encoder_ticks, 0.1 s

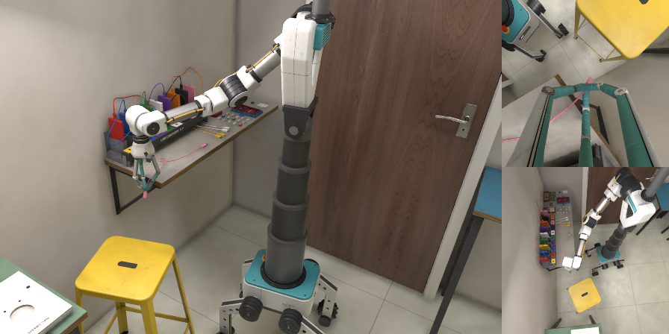R joints 43 -11 -67 57 35 -86 41, 534 163 797, 0 0 -100, 95 32 0, 0, tips 0 -4 201, 3 4 200, -5 5 201. Torso joints 518. Base. Camera -279 1321 1737, 27 -81 -52, -94 -34 4
2532,1922,1281,2691,2443,1074,2517,0,0,-4,201,3,4,200,-5,5,201,518,0,0,2048

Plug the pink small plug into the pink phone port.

2532,1922,1281,2691,2443,1074,2517,18,0,13,194,-15,-9,192,14,-8,192,518,0,0,2048
